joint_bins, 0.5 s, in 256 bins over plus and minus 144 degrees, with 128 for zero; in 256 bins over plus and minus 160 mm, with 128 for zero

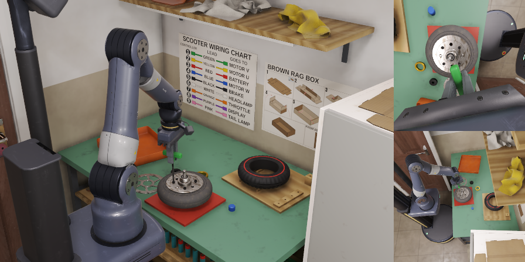R joints -22 24 107 0 49 92, 390 131 187, 1 0 -100, -94 -34 -1, 15. Torso joints 552. Base. Camera -595 -1011 1060, 62 64 -45, 72 -70 -1

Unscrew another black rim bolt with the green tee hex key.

128 129 128 128 127 168 0 128 128 128 128
